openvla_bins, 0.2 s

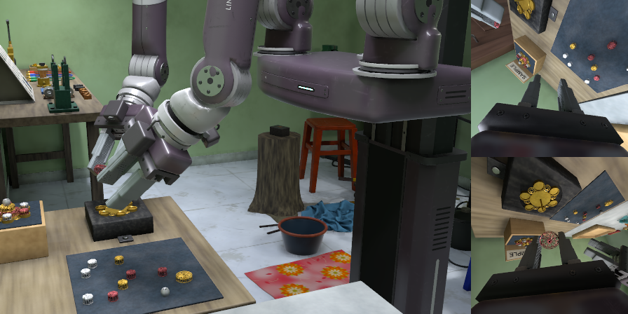R -226 18 919, -25 84 -48, 91 3 -42, 36. L -173 45 748, -69 63 34, 41 74 -53, 36. Base. Camera 1180, 0 -96 -27

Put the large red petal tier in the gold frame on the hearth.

127 131 130 145 146 143 90 134 132 119 100 122 120 89 128 128 128
